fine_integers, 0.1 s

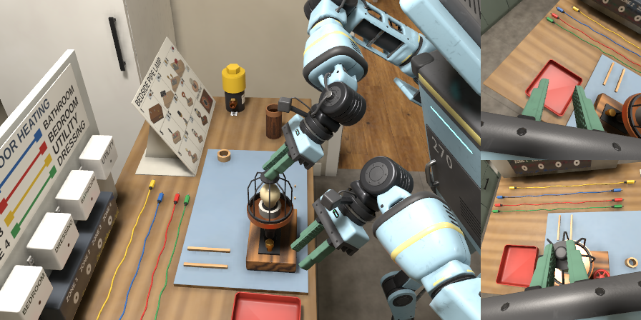R 526 -21 283, 69 -2 -72, -3 -100 0, 17. L 506 177 239, 70 7 -71, 9 -100 0, 35. Base. Camera 680 700 927, -10 -76 -64, -99 16 -4
52585,-2088,28320,29058,-496,11618,1663,50613,17731,23949,-28646,-1286,-11834,3501,0,0,0

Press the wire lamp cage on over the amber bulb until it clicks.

52552,-2116,27374,29088,-491,11541,835,50634,17744,23934,-28646,-1288,-11832,3501,3,6,0
